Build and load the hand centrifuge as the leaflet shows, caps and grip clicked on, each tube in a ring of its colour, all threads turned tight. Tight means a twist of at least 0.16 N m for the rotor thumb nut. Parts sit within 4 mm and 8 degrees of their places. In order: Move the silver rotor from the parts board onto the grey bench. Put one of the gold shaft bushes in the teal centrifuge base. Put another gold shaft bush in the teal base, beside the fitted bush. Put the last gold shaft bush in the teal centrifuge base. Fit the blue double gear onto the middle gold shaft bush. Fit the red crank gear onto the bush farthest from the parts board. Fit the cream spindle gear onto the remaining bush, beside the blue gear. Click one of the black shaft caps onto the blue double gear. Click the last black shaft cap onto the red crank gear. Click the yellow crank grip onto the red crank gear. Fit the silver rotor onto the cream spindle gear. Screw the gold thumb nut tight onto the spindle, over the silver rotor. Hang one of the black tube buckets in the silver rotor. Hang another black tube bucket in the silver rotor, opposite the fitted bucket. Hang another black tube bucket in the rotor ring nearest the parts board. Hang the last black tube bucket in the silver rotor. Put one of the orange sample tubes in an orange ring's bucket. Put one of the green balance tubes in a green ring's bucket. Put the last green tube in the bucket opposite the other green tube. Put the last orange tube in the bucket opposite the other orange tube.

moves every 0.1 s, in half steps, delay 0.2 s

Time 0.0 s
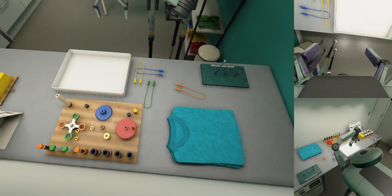C564 R457609415500600500400500499120e538588404

hold
R500494500
R500482500e500482500
R500464500e500464500
R500452500e500454500
R500448500e497452503
R500454500e499456501
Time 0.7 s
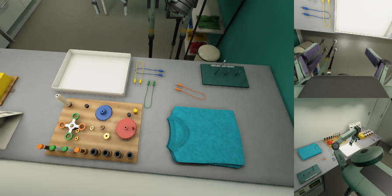C564 R457602415500600500400500499120e537581404

R500458500e500458500
R500470500e503464497
Re504476496
R500498500
hold
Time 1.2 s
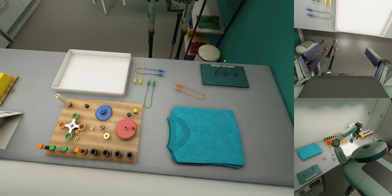C564 R457593415500600500400500499120e538571404

hold
hold
hold
B501498501
B504494503
B507489506
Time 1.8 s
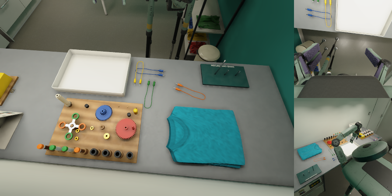C564 R457593415500600500400500499120e537571403

B510484509
B512479512
B514475514
B517471516
B520468517
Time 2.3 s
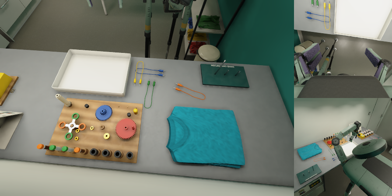C564 R452593404500600500400500495120e533571398

B522465519
B523463521
B524460523
B525458523
B527457523
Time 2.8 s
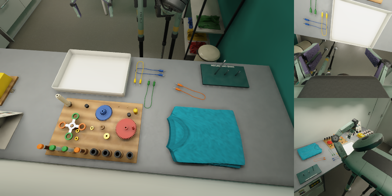C564 R443593387500600500401500488120e524571385

B527457523
B527457524
B526458524
B525459523
B524461522
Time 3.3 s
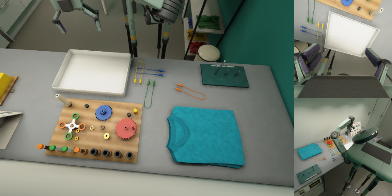C564 R434593363500600500402500479120e515571368

B523462521
B521465519
B519468518
B517473516
B515476514
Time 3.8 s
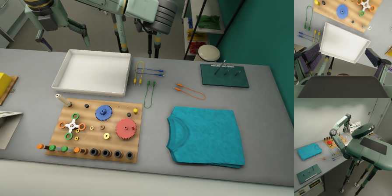C564 R427593341500600500404500471120e508571354

B512480511
B509484508
B506489505
B504494503
hold
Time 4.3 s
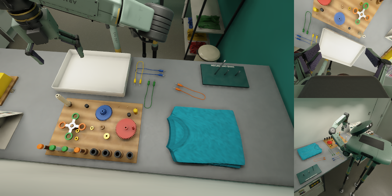C564 R425593332500600500405500468120e505571347

hold
hold
hold
hold
hold
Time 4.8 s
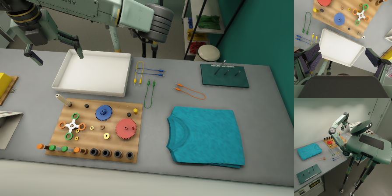C564 R425593332500600500405500468120e505571346

hold
R492522488500496500460
R486548474500492500460
R478568464500486500460
R475570459500482500462
R467544444500480500500
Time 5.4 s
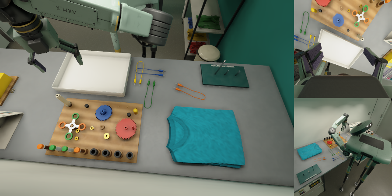C564 R423602327500600500407500462105e504575344

R459520428499478501500
R453504420499476501500
R455502422499476501500
R463518437499480501500
R474542455497484500500
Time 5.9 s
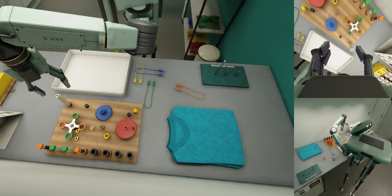C564 R411608307500600501418500443075e491578340

R478576461497488500500
R478604464499492501500
R484624470500494500500
R489626479
R492624488499500501500
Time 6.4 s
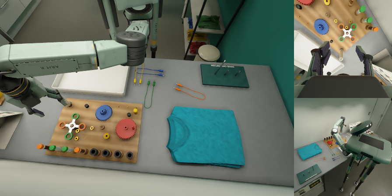C564 R406630298500600501423501436075e486589335

R495620493
R498592496
R500566500
R500530500
R500510500
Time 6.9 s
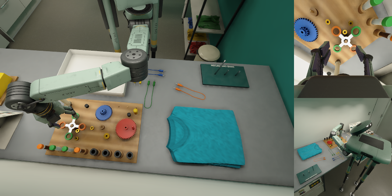C564 R405659296500600500423500436075e488602330

hold
hold
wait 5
R503516500
R503534500
R503548500
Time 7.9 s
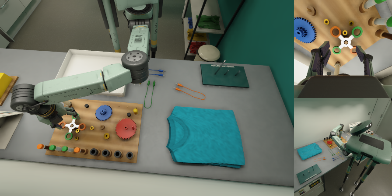C564 R405659296500600500423500436075e489603330

R501550501
R501542501
R500526500
R500512500
hold
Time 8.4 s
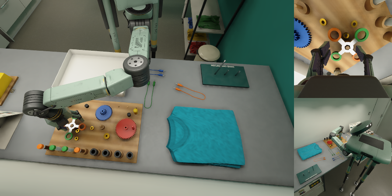C564 R405670297500600500423500436075e490608329

hold
R500500500501502499460
R500500500501502499460
R500500500500500500460
hold
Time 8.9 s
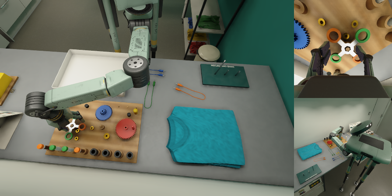C564 R405671297500600501423501436075e489608329

hold
hold
R500500500500500500460
R500500500500500500460
R500500500500500500490
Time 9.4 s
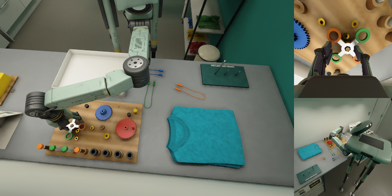C564 R405671297500600500423500436064e490608329

R500500500500500500490
R500494500500500500490
R500486500
R500478500
R500476500
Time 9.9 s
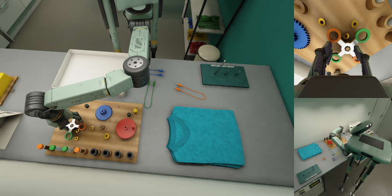C564 R405670296500600500423500436063e490607329

R500480500
hold
hold
hold
R492480503
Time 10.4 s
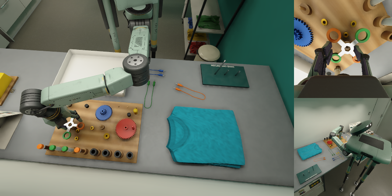C564 R405666297500600500423500436063e490606330

R476462508
R445468523
R413486537
R388496547
R377498550
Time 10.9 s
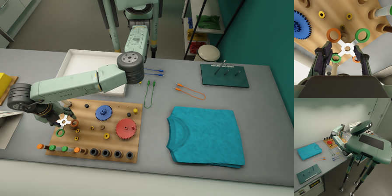C564 R394661301500600501423501436063e479604331

R372500552
R378502549
R402512540
R427526531
R460540515
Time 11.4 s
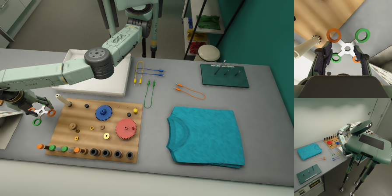C564 R363661314501600501423501436063e449606339

R486546504
R497532500
R500512500
hold
hold
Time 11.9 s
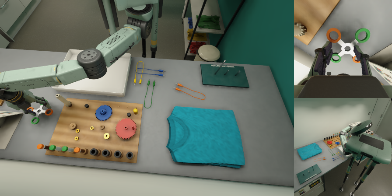C564 R358670316500600500423500436063e444610341

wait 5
R500502500
R500506500
R500510500
R501512499
R503512500
R501512501
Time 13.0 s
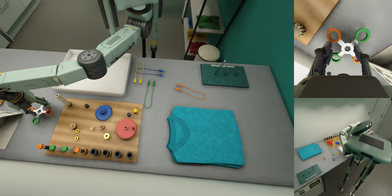C564 R358671316500600500423500436063e445611341

R500510500
R500510500
R499510501
R499510501
R500510500
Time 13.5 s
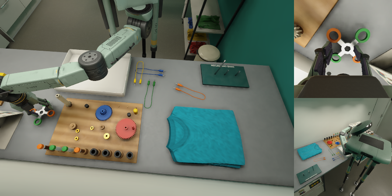C564 R358674316500600500423500436063e445613340

R500512500
R500512500
R500512500
R500510500
R500510500
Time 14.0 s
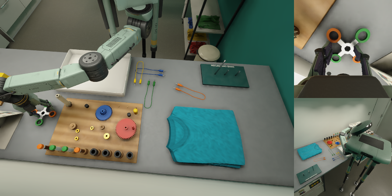C564 R358678316500600500423500436063e445614340

R500510500
R500500500
hold
hold
hold
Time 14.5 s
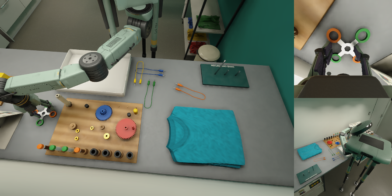C564 R358678316500600500423500436063e445615340

hold
hold
R501500501500500500512
hold
R500500500
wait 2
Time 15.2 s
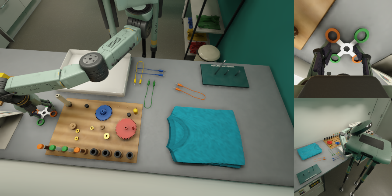C564 R358678316500600500423500436075e445615340

hold
R500486500
R500462500
R508434494500502500500
R522416485500504500500
R545420468500512500460
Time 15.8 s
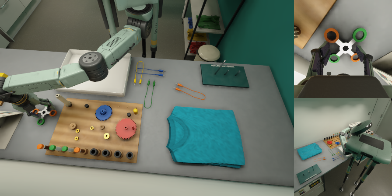C564 R358673316500600500423500436075e445611340

R568438451500522500460
R587464436500530500460
R600484428500536500460
R605496425501540499465
R605500425501540499500
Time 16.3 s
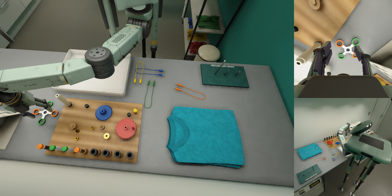C564 R375657304500600500413500452059e462604334

R605502425500538500500
R601500430500534500500
R589508437500528500500
R563520454500518500500
R540534471500510497500
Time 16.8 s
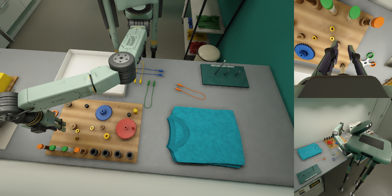C564 R402656284499600500401499484029e481605330

R516542488
R504538498
hold
R500502500
hold
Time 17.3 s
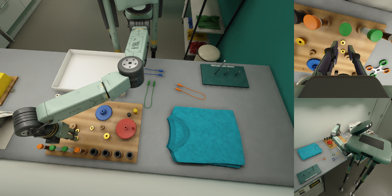C564 R410665279500600500400500490029e485609329

hold
hold
R499526499
R499550499
R499554499
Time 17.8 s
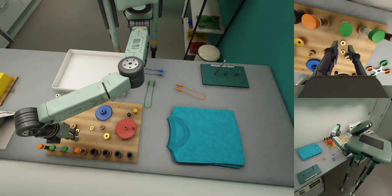C564 R409669279500600500400500490029e485610329

R500540500499500501500
R500522500
hold
hold
R500498500500500500471
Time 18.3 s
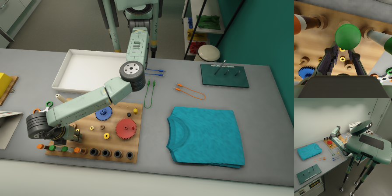C564 R409676279500600500400500490029e485614328

hold
R500500500
hold
hold
hold
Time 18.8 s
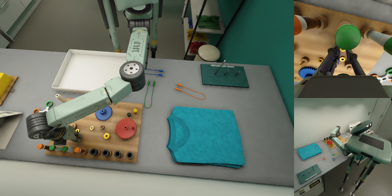C564 R409676279500600500400500490016e485614328

R500498500
R500486500
R500474500
R500478500
hold
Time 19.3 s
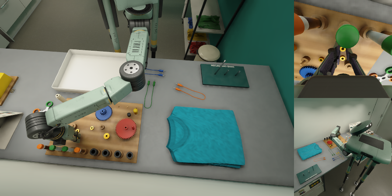C564 R409673279500600500400500490016e485613328

hold
R503474503
R509442505
R532414513500496500500
R559404524501492501500
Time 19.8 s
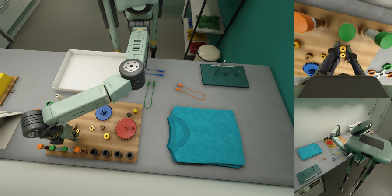C564 R410666279500600500400500490016e486610329

R587412535501486501500
R606430544501482499500
R616454548503478497500
R622468550503474500500
R623480552503472500500
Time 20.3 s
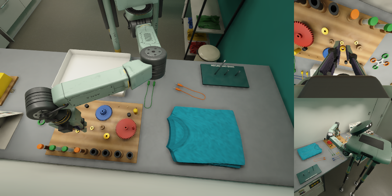C564 R433646289500600499403499477016e511597334

R627488553503470500500
R627494553503468500500
R627498553503466500500
R627500553504464498500
R627502553504462498500
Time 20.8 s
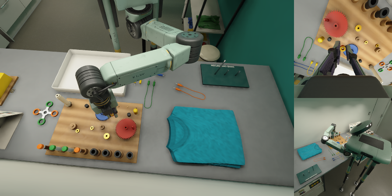C564 R466643303499600499413499450016e543594351

R625502553501462499500
R629502554501460499500e581498611
R627500553503460500500e570498614
R626500552503460500500
R629502551501458499500
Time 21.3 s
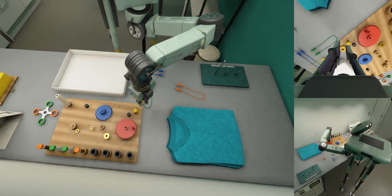C564 R500643317500600500436500423016e565594379

R627502553501458499500
R629500554501458499500
R626500552501460499500
R624500550501460499500
R626500552500460500500
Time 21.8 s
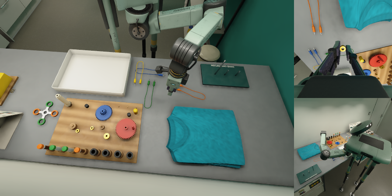C564 R537643332500600500473500404016e576598410

R627500553500460500500
R623500552501460499500
R623500552501462499500
R626500552501462499500
R627502553501464499500e482476553
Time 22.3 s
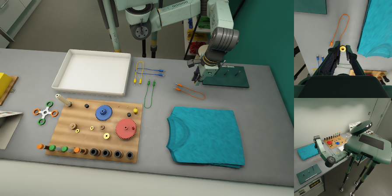C564 R568643345499600500506500400016e576601433

R624502550500466497500e480466544
R624498550500468497500e487482529
R627500553500468497500
R626502552501470499500
R624500550501472499500
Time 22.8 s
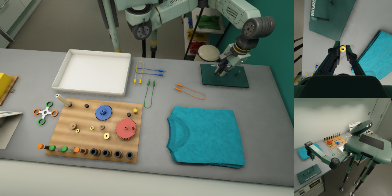C564 R602643359499600500537501407016e573598443

R627500550500476497500
R621502548500480497500
R600512539500484497500
R578524530501488496500
R543538515501494496500
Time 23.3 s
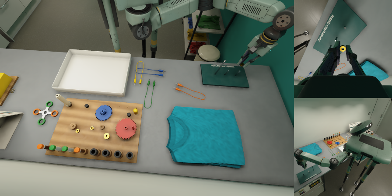C564 R634644373498600500556501417016e575600438

R517546505
R503532497
hold
hold
hold
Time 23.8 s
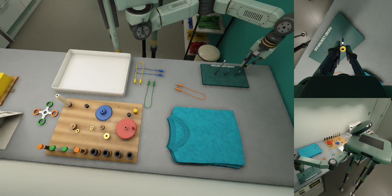C564 R639652375500600501558500419016e576604437

hold
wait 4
R501514501
R502528504
R502534504499500501500
R500528503
